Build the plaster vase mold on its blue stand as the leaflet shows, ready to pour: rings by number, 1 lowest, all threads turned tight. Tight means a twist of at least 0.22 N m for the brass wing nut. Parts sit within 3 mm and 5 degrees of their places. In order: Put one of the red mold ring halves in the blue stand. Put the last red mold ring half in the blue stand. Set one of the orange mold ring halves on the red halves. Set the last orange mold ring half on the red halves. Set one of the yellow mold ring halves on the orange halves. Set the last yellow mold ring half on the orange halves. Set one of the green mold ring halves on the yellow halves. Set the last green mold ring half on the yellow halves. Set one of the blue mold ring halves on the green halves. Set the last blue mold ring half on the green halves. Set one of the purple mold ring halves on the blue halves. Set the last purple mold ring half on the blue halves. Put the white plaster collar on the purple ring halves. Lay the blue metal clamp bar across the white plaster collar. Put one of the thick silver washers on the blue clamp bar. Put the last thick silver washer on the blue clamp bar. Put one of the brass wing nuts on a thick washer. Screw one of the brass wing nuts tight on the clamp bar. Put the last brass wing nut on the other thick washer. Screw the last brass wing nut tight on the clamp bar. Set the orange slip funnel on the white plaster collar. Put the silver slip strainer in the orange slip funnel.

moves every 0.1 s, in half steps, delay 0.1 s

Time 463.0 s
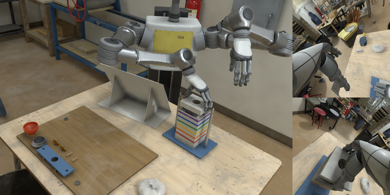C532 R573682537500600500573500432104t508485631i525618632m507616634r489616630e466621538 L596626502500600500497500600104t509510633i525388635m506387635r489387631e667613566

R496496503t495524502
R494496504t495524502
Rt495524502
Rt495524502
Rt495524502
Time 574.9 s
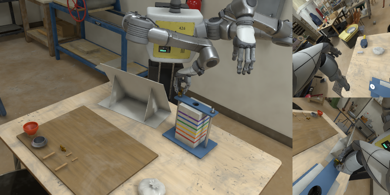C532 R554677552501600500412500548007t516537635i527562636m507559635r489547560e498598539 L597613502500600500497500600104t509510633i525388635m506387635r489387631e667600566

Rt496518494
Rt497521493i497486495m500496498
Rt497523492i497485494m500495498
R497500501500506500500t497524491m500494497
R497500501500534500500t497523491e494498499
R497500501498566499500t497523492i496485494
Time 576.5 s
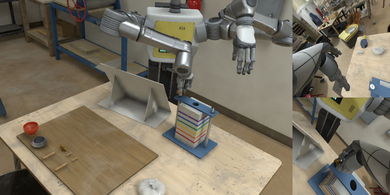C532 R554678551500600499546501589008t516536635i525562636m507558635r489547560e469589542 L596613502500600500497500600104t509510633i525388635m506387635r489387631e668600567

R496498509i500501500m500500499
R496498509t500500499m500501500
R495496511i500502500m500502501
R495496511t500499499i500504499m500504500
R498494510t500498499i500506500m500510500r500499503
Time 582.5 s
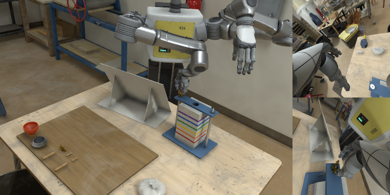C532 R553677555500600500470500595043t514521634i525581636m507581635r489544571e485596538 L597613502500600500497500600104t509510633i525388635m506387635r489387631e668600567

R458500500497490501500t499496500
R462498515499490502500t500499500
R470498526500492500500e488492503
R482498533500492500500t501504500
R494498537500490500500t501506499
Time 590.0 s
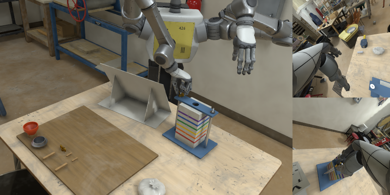C532 R554679552500600500600500497007t516535634i525552634m508563637r489547560e493550563 L597613502500600500497500600104t509510633i525388635m506387635r489387631e668600567

R495500502499528502500t501533485
R495502502499522502500t501533486
R495502502499520502500t501533486m497475487
R496500503500520500500t501533486i499494498
R496502503500520500500t500533485m497475486
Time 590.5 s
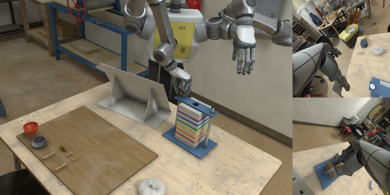C532 R554678552500600500598500481007t516535634i525553634m508564638r489547560e502546568 L597613502500600500497500600104t509510633i525388635m506387635r489387631e667600566

Rt501533485i499495498
Rt501533485i498496498m497474485
Rt501533485
Rt501533485
Rt500525491i499497499m498480490
R495500502t500509497i500499499m499493497
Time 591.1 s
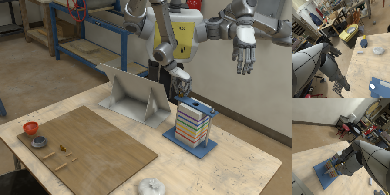C532 R554678552500600500597499478007t516535634i525553634m509564637r489547560e504546569 L596613502500600500497500600104t509510633i525388635m506387635r489387631e667600566

Rt500499500i500500499m499500500
Ri500500499m498500500
Rt500499500m499500500
R497500501t500500499i500501500
Rt500498499i500503500m499502499
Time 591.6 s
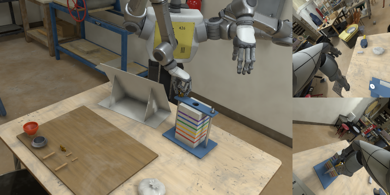C532 R554678553500600500597500476013t516532634i526554634m509567638r489547560e505546569 L597613502500600500497500600104t509510633i525388635m506387635r489387631e667600566

Rt499495500i500510501m499506498r500499503
R497498501500502500500t499492500i501517501m499508497r500497507
Rt498491501i499522501m498510497r500497507
Rt499495501i499513501m499506499r500498506
R498494504t500499500i499505500m499501500r500499504
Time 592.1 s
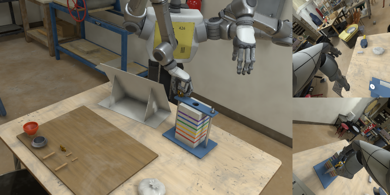C532 R553678552500600500597500475039t514522634i525577635m507578635r489544568e505545569 L596613502500600500497500600104t509510633i525388635m506387635r489387631e667600566

R498470504500496500500t500502500i500499501r500500503
R498446504500488500500t500503500
R497446505500466500500i500499500
R496464505500444500500
R492478498501434498500
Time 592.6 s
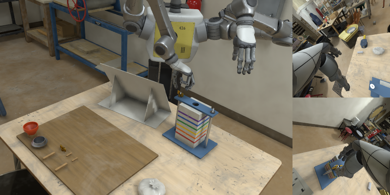C532 R554669554499600500600501498035t514525634i525576635m506577635r489544571e488543569 L597613503500600500497500600104t509510633i525388635m506387635r489387631e667600566

R490484493501432498500m500499500e329622412
R486484491500432500500e353644417
R487484494501432498500e398640431
R486486496501432498500e444622445
R487488498503432499500e481596456
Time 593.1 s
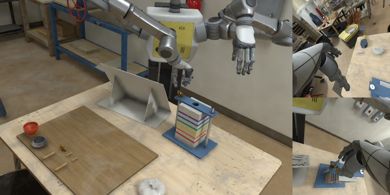C532 R551665551500600499583501556034t514525634i525576635m506576635r489544571e457572552 L596613502500600500497500600104t509510633i525388635m506387635r489387631e668600567

R488488497502432501500e509574462
R488488497502434501500e522556468
R486490496502444501500e525540476
R487492498502456501500e524526483
R493494501502476501500
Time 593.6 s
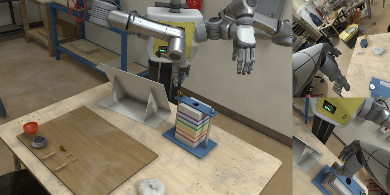C532 R547662550500600499543501590034t514525634i525576635m506576635r489544571e460584546 L596613502500600500497500600104t509510633i525388635m506387635r489387631e668600567

R498498504502490501500
hold
hold
R465492490500514500500t500499500i500501500m500501500
R431486478500528500500e424490530
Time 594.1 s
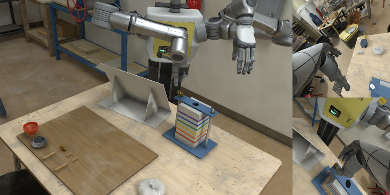C532 R545662549500600500543500591035t514525634i525576635m506576635r489544571e458585546 L597613502500600500497500600104t509510633i525388635m506387635r489387631e668600567

R401482471500542500500e397486549
R392484466500550500500e389488560
R390490465500556500500e390494569
R396498466500560500500e401496573
R403506467500564500500e411498575
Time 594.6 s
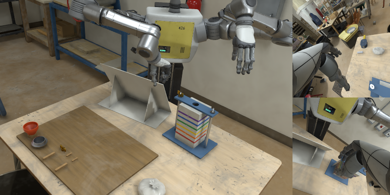C532 R519659540500600500579500562036t514524634i525577635m506577635r489544571e430581563 L596613502500600500497500600104t509510633i525388635m506387635r489387631e668600567

R407512467499564502500e423500574
R408518470499566502500e433502572
R412524471500566500500e440504571
R415530473500568500500e448504568
R420534473499568502500e457506562
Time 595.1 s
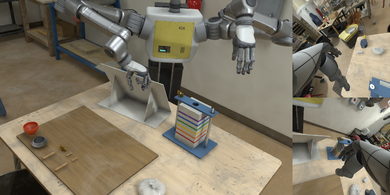C532 R495665531501600501600499506036t514524634i525577635m506577635r489544571e412582583 L596613502500600500497500600104t509510633i525388635m506387635r489387631e668600567

R423538472499570502500e464504556
R424542473497570501500e473502547
R428546475496570503500e477506540
R432548476498570504500e472526535
R431548478497570501500
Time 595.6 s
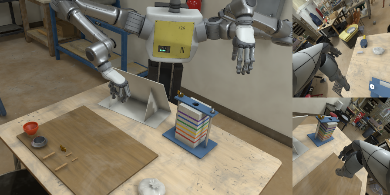C532 R475677524500600501583501445036t514524634i525577635m506577635r489544571e403585596 L596613502500600500497500600104t509510633i525388635m506387635r489387631e668600567

R431548478497570501500
R431548478497570501500
R430550475497570501500
R428550475496570500500
R427550472496570500500
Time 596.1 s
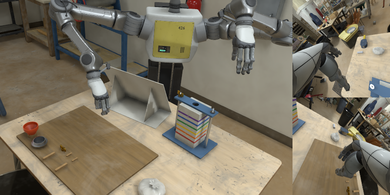C532 R456690518500600502534501406036t514524634i525577635m506577635r489544571e397597602 L596613502500600500497500600104t509510633i525388635m506387635r489387631e668600567

R425552471497568501500
R425552471499566502500
R423554472498566504500e507534466
R421556471496566503500e510534460
R418558468497564501500
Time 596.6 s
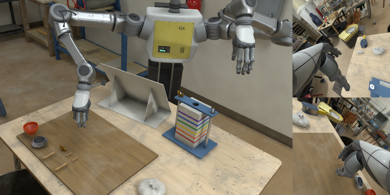C532 R435704510501600501475501403036t514524634i525577635m506577635r489544571e397606597 L596613502500600500497500600104t509510633i525388635m506387635r489387631e667600567

R416560467499560502500
R415568469500556504500
R419574470498550504500
R441574479499534502500
R468564487499516502500e519544465
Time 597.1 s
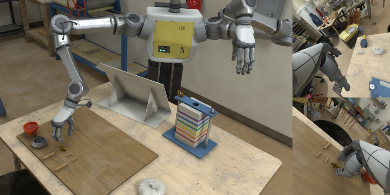C532 R414723503501600501434501425036t514524634i525577635m506577635r489544571e400618588 L596613502500600500497500600104t509510633i525388635m506387635r489387631e668600567

R490538493498506504500
R501512498
hold
hold
R504498502500500500500
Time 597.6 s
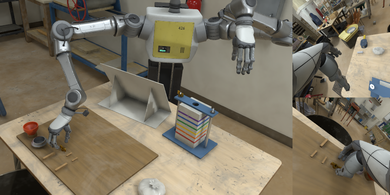C532 R412728502500600500432500426036t514524634i525577635m506577635r489544571e402621585 L596613502500600500497500600104t509510633i525388635m506387635r489387631e668600567

hold
R504506502
R504520502500498500500
R504530502500496500500
R503530504
R501522503
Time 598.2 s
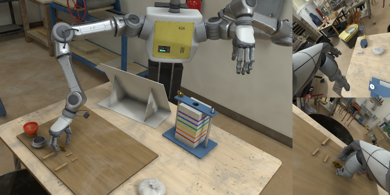C532 R413733502500600500433501425036t514524634i525577635m506577635r489544571e402625584 L596613502500600500497500600104t509510633i525388635m506387635r489387631e668600567

hold
R502500501
Rm501501501
Rt501504500i500498500m501498501
Rt501505500i500496500m500496500
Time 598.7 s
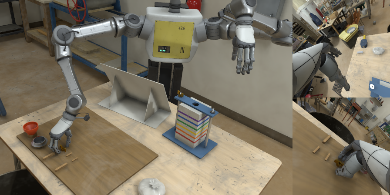C532 R413735502500600500433500425035t514525634i525576635m507576635r489544571e403626584 L596613502500600500497500600104t509510633i525388635m506387635r489387631e668600567

Rt501505500m500495500
Rt501504500i500496500m500495500
Rt501504500i500496500m500496500
Rt501504500i500496500m500495500
Rt501505500i500496500m500495500
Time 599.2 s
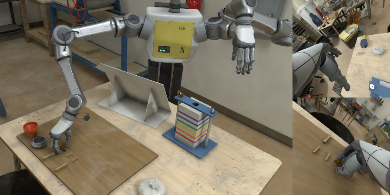C532 R413735502500600500434500425023t515531634i525570635m507569635r489544571e403626584 L596613502500600500497500600104t509510633i525388635m506387635r489387631e668600567

Rt501505500i500496500m500495500
Rt501506500i500496500m500495500
Rt501506500i500496500m500495500
Rt501507499i500496500m500495500
Rt501508499i500496500m500495500
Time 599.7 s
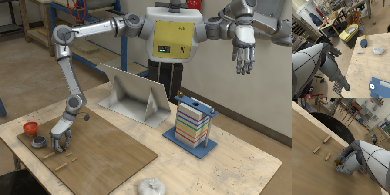C532 R413734502501600500434501425012t516534635i525564635m507562636r489544571e403626584 L596613502500600500497500600104t509510633i525388635m506387635r489387631e668600567

Rt501503499i500495500m500500499
Rt501511497i500497499m500497498
Rt502519494i499494497m499493496r500500497
Rt503525491i498491496m499489495
Rt502523491r500500497
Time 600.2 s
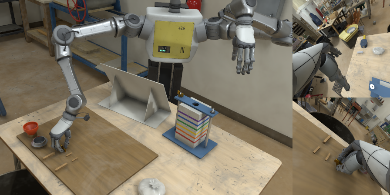C532 R413735502500600500434501425008t516537634i526563635m506559635r489544569e403626584 L596613502500600500497500600104t509510633i525388635m506387635r489387631e668600567

Rt502522492i497488496r500500497
Rt502521492m500492496r500500497
Rt502521492r500500497
Rt502521492r500501497
R501494503t502521492r500501497 L501494503
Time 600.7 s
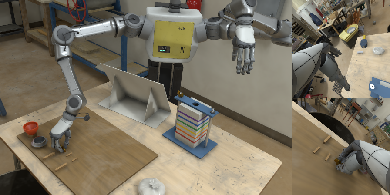C532 R413735502500600500434500425007t516538634i525563636m507559634r489544564e403626584 L596613502500600500497500600104t509510633i525388635m506387635r489387631e668600567

R501482503t502521492i498488495r500501497e503482493 L501480503e497488496
R499464502t501521493r500501498e503466495 L501464503e495472496
R501448503t501521493m500492497e501458498 L503450504e495462496
R501452503t501521493r500502499e501462498 L502454505e497462496
R502458501t501521492e503464495 L503458504e497462496
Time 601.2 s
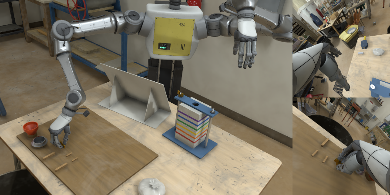C532 R413726502500600500433500425007t516538634i526563635m507559635r489546561e402617584 L596604502500600500497500600104t509510633i525388635m506387635r489387631e667592566

R502470501t501521492m499492496e506472492 L504472502e501468498
Rt501517494i498490496m499494497e505484494
Rt500515495i498491497m499495497
Rt500515495
R501496503t500515496
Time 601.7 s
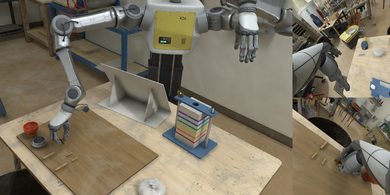C532 R413723502500600500434501425008t516538634i526564635m506560635r489547560e403614584 L596601502500600500497500600104t509510633i525388635m506387635r489387631e668588566

Rt500515496
R501494503t500515495m500495498 L501494503
R501484503t500515495e503490495 L501484503e495492496
R501468503t500515495e503472495 L503470504e497474496
R501452503t500515495e503458495 L503454504e497460496
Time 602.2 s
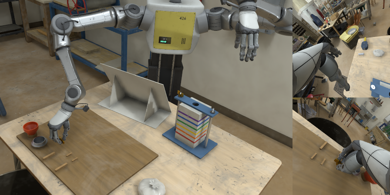C532 R412720502500600500434500425008t516538635i526564635m507560635r489547560e403610584 L596598502500600500497500600104t509510633i525388635m506387635r489387631e667585566

R504444502t500515495e503454495 L502448505e497454496
R504448502t500515495e503456495 L502450505e497454496
R502458501t500515495i498490496e505462494 L503458504e499458497
R501472503t500515495e505476494 L502474501e499476497
Rt500515495 Le497492496
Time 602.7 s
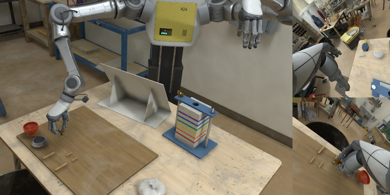C532 R413708502500600500434500425008t516538635i526564635m507560635r489547560e403599584 L596587502500600500497500600104t509510633i525388635m506387635r489387631e668574566

Rt500515495
Rt500515495
Rt500515495
Rt500515495
R518492504500496500500t500515495
R550486506500488500500t500515495
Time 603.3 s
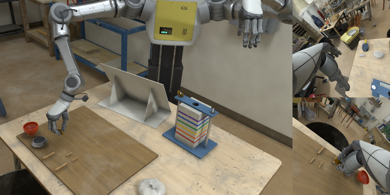C532 R413708502500600500434500425008t516538635i526564635m507560635r489547560e403599584 L596587502500600500497500600104t509510633i525388635m506387635r489387631e667574566

R584478509500478500500t500515495
R610472510500470500500t500515495e510488483
R625468513500462500500t500516495i498489497
R628466514500456500500t500518493i498488496m500493497
R624468515500450500500t500520493e513494477
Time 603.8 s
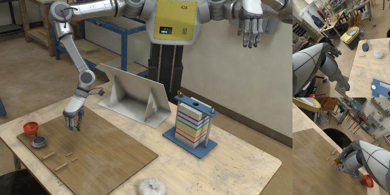C532 R438702504500600500455500411008t516538635i526564635m507560635r489547560e404597581 L596587502500600500497500600104t509510633i525388635m506387635r489387631e668573566

R622470514501448498500t500521492i497487495m500492496e517490475
R620470513501446498500t500521492e519492469
R618468512501446498500t500521493e522490468
R615472515501444498500t500520493e523492466
R616472513501442498500t500520493e529488463 L503498504
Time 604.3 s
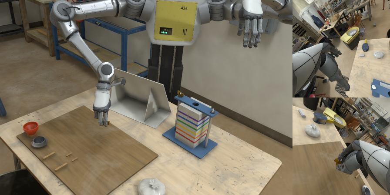C532 R469695507499600500501500400007t516538634i526564635m507560635r489547560e409594574 L596587502500600500497500600104t509510633i525388635m506387635r489387631e667574566

R614472512501442498500t500521493m499493497e534482456
R613472514501442498500t500521492e539482455
R612470511499440497500t500521493e546474451
R609472512501440498500t500520493e554474448
R610470510500442500500t500520493e565466442
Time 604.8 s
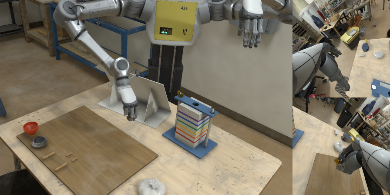C532 R499688510500600500552500414007t516538635i526564635m507560635r489547560e420589562 L596587502500600500497500600104t509510633i525388635m506387635r489387631e667574566

R612470511500442500500t500521493
R612470511501440498500t500521493
R611472513501442498500t500521493
R614470512501444498500t500521492i497486495
R616470513501444498500t500520492
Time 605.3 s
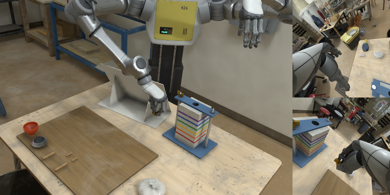C532 R528681513500600500588500453007t516538635i526564635m507560635r489547560e442577547 L596587502500600500497500600104t509510633i525388635m506387635r489387631e668574566

R616468513500446500500t500520492
R617468514500448500500t500520492
R620468513500450500500t500520493i498486494
R622468514500452500500t500520493e651468490
R624468515500456500500t500520493e647482499
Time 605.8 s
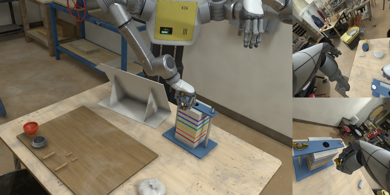C532 R560673515500600500600500499007t516538634i526563635m507560635r489547560e480563540 L596587502500600500497500600104t509510633i525388635m506387635r489387631e668574566

R624472515501460498500t500521493e641494507
R611482513501468498500t500521492
R581504512499480497500t500521492
R548514507499490497500t500521492
R518510504t500521493
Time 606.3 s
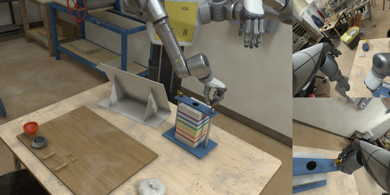C532 R587670518500600500596500528007t516538634i527563635m507559635r489547560e507564542 L597587502500600500497500600104t509510633i525388635m506387635r489387631e667574566

Rt500521493
Rt500521493
Rt500521492
Rt500521492
Rt500521492
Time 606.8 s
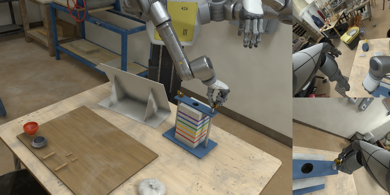C532 R589671518501600500596499528007t516538635i527563635m507559635r489547560e507565542 L596587502500600500497500600104t509510633i525388635m506387635r489387631e667574566

R497502501t500521492
R495506502t500521492
R495508502t500521492
R496508503t500521492
R496508503499500502500t500521492
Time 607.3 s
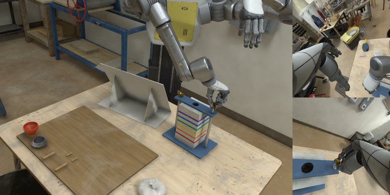C532 R588673518501600500596499528007t516538634i527563635m507559635r489547560e507567541 L596587502500600500497500600104t509510633i525388635m506387635r489387631e667574566

R496508503t500521492
R498508504t500521492
R496510503t500521493
R496510503t500521493
R496508503t500521493
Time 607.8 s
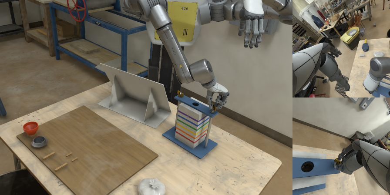C532 R588676518500600500596500528007t516538634i527563635m507559635r489547560e508568541 L597587502500600500497500600104t509510633i525388635m506387635r489387631e667574566

R498508504t500521492
R496508503t500521492
R496504503t500521492
Rt500521492i496486494
Rt500521492
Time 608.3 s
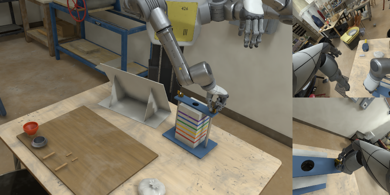C532 R589678518500600500596500528008t516538634i525563635m507559635r489547560e508570541 L597587502500600500497500600104t509510633i525388635m506387635r489387631e667574566

Rt500521492
R496500505500504500500t500521493m500494498
R498500504500532500500t500521493
R498500504500564500500t500521493
R496500505500582500500t500522492i498487495m499495498
R496500505500588500500t500522492
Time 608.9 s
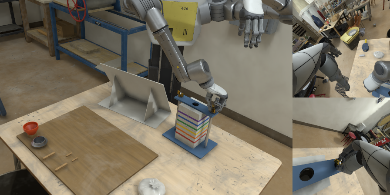C532 R588678518500600500600500491008t516537635i525562635m507559635r489547560e500570539 L596587502500600500497500600104t509510633i525388635m506387635r489387631e667574566

R497500505500588500500t500522492
R497500505498588499500t500522492e470556488
R497500505498586499500t500522492
R499500506498586499500t500522492e529536499
R499500506500588500500t499522492
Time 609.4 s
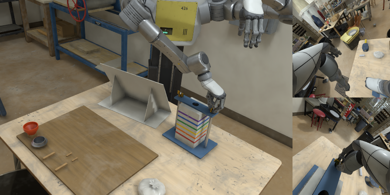C532 R588678518500600500564500423008t516537635i525563635m506559635r489547560e495581536 L596587502500600500497500600104t509510633i525388635m506387635r489387631e668574566

R502500505500584500500t499517494i498489496m500495498e561514507
R503500504499556502500t500507498i499496499m500498499
R504498502t500500499i500501500m500501500
R504496500t500500499
R503496499t500501500i500502500m500501500
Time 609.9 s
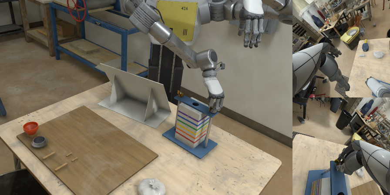C532 R588678518499600500529501404012t516534635i526563635m506560635r489547560e503583538 L596587502500600500497500600104t509510633i525388635m506387635r489387631e667574566

R504496497t500501500m500502500
R504496497498502499500t500501500i500503500m500503500
R504494497t500498499i500506500m500508500r500499503
R502494496t499496498i500510500m500512500r500499505
R500496496t499493498i500512500m500513500r500499506
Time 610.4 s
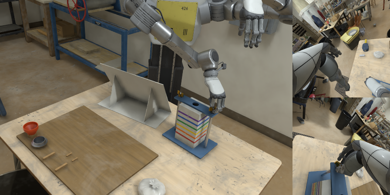C532 R590677517500600500528500404025t515528635i525570635m506568635r489546563e504583538 L597587502500600500497500600104t509510633i525388635m506387635r489387631e667574566

R500496496t499490498i500512500m500512500r500499506
Rt499491499r500498505
Rt499497500i500503500r500498504
Rt500501501i500499500
R498498504
hold
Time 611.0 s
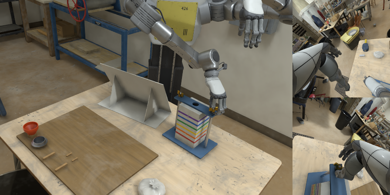C532 R590677516500600500528500404044t514520634i525580635m506580635r489543571e504583538 L597587502500600500497500600104t509510633i525388635m506387635r489387631e667574566

hold
R513498502500496500500
R529498499500492500500
R534498489500490500500
R526498479501490498500
R511498472501490498500
